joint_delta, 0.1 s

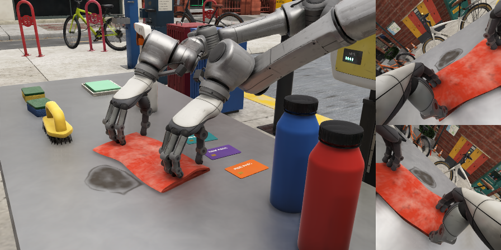R joints 63 42 -59 86 50 -62 42, 793 -155 23, 1 0 -100, 96 29 1, 59, tips 12 13 134, 25 89 135, 6 89 135, -11 89 131. L joints 98 34 -110 92 59 -59 107, 757 50 24, 0 0 -100, -98 -22 0, 59, tips 13 -14 134, 25 -89 136, 6 -89 135, -11 -89 131. Torso joints 699. Camera 1106 668 374, -47 -81 -35, -87 50 0

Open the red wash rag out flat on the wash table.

R502499499495508497495499t500500500i500500500m501500500r500500500 L499499500498502501498499t500500500i500501500m500501500r500500500
